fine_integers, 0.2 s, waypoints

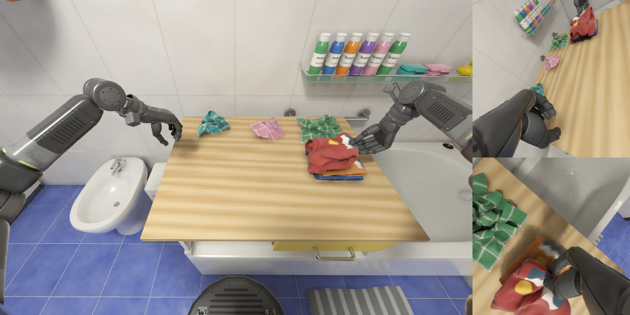R 566 -434 926, 0 75 -66, 0 -66 -75, 0, tips 17 40 124, 22 55 127, 9 53 126, -13 47 122, -27 48 109. L 544 225 973, 0 0 -100, -65 76 0, 24, tips 15 -28 125, 21 -66 125, 4 -66 125, -12 -67 121, -28 -69 109. Base. Head 0 45. Camera 97 0 1374, 67 0 -74, 0 -100 0
56640,-43383,92605,-22892,-57,15,0,1739,3989,12388,2245,5493,12684,867,5281,12648,-1269,4737,12169,-2726,4848,10946,54431,22459,97303,-10910,29455,2,2363,1505,-2767,12459,2119,-6611,12512,417,-6650,12532,-1243,-6694,12133,-2761,-6893,10915,0,0,0,18,7839

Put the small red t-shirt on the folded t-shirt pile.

56843,-45888,89320,-21647,-116,0,0,2129,7897,10088,1911,2875,11414,460,4069,11919,-1252,4795,12207,-2708,4867,10934,54431,22455,97300,-10911,29463,-20,2375,1521,-2678,12447,2115,-6580,12587,420,-6657,12529,-1240,-6700,12130,-2753,-6900,10913,-58,-5,3,20,7837
